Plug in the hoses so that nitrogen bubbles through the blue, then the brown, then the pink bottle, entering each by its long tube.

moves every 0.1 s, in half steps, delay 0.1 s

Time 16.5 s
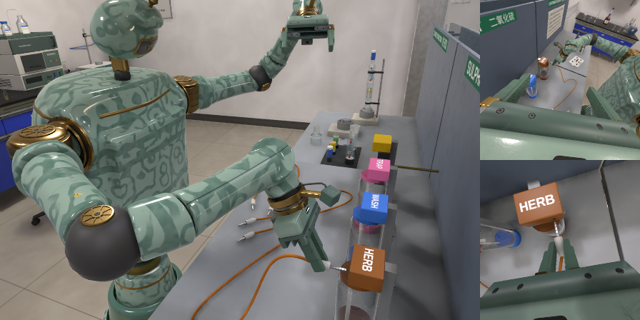C525 R532611369542589482459500409015e453566334 L542529477485545412402500517110e513560551

R519500491
R519500491
R519500491
R524500489499500497500
R528500486497500497500
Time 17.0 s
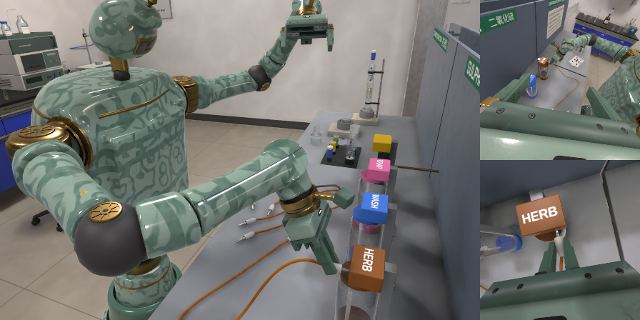C525 R537611367541589482459500409015e455566336 L541528477485545412402501517110e513560551

R531500485498500495500
R534500482
R534500482497500492500
R528500486
hold
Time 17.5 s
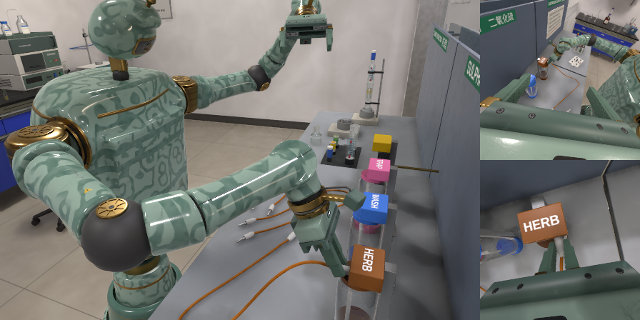C525 R539611366541589482459500409015e456566338 L541528477485545412402501518110e513560551

hold
hold
R515500491
R507500494498500495500
R498500499
R492500503499500497500
